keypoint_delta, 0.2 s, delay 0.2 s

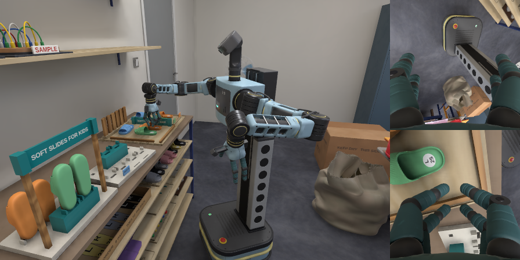R -272 484 1351, 0 100 1, 87 0 -49, 14, tips 19 -15 131, 19 15 131, -19 15 131, -19 -15 131. L 137 456 777, 3 92 39, -32 -36 87, 112, tips 19 66 131, 19 -66 131, -19 -66 131, -19 66 131. Base. Camera 594, -1 37 93, 100 2 0

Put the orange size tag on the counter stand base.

R537493610497501500507501500t500500500i500501499m500500500r500500500 B500500500
